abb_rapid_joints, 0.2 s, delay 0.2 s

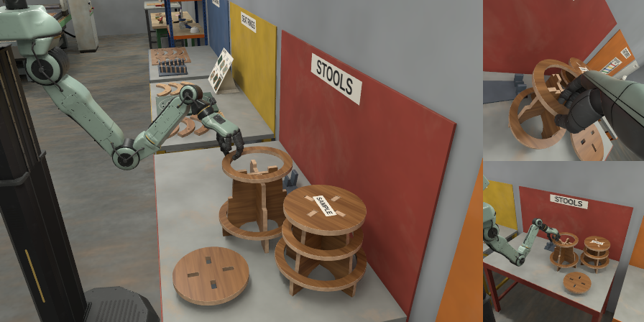R joints -3 25 112 -26 -99 29, 683 -50 311, 12 -4 -99, 78 -62 12, 23, tips 19 36 148, 31 78 150, 7 79 150, -13 52 67. Torso joints 788. Base. Camera 636 -1380 976, 6 88 -46, 100 -7 -2
MoveAbsJ [-2.5,25.1,111.7,-26.0,-98.8,28.8], vmax, fine, tool0;
g_MoveTo 23.0;
Set_thumb [19.4,36.1,148.0];
Set_index [30.8,77.8,150.4];
Set_middle [7.2,78.6,149.7];
Set_ring [-13.4,51.9,67.2];
Set_torso [788.4];
Set_base [0.0,0.0,0.0];

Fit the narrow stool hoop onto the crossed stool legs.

MoveAbsJ [-2.6,23.6,110.6,-25.9,-96.8,29.1], vmax, fine, tool0;
g_MoveTo 7.9;
Set_thumb [21.0,59.1,141.0];
Set_index [28.9,62.2,145.4];
Set_middle [6.7,64.5,143.3];
Set_ring [-13.3,52.0,67.3];
Set_base [0.1,0.0,0.0];
